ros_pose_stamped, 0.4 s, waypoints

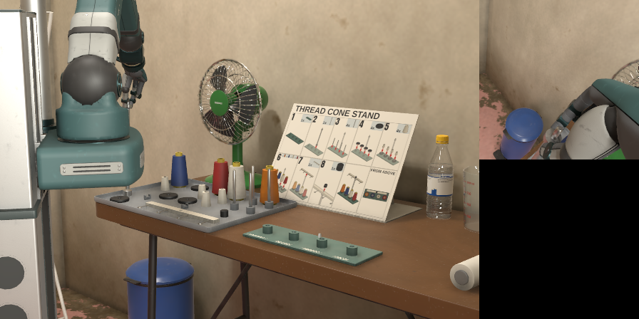R 136 656 1015, -26 15 -95, 51 86 0, 8, tips 16 31 124, 16 63 126, 6 45 63. Base. Camera 114 -1384 1233, 17 97 -19, 99 -17 0
pose: {position: {x: 0.1362, y: 0.6558, z: 1.0151}, orientation: {x: -0.261, y: -0.953, z: -0.041, w: 0.145}}
gripper: {position: 0.0077}
thumb: {thumb_x: 0.0157, thumb_y: 0.0311, thumb_z: 0.1242}
index: {index_x: 0.0159, index_y: 0.0631, index_z: 0.1259}
middle: {middle_x: 0.0063, middle_y: 0.0447, middle_z: 0.0628}
base: {forward: 0.0000, left: 0.0000, turn_left: 0.000}

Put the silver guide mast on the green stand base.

pose: {position: {x: 0.1315, y: 0.6608, z: 1.0146}, orientation: {x: -0.192, y: -0.977, z: -0.022, w: 0.092}}
gripper: {position: 0.0000}
thumb: {thumb_x: 0.0165, thumb_y: 0.0396, thumb_z: 0.1220}
index: {index_x: 0.0165, index_y: 0.0540, index_z: 0.1229}
middle: {middle_x: 0.0062, middle_y: 0.0447, middle_z: 0.0627}
base: {forward: 0.0000, left: 0.0000, turn_left: -0.001}
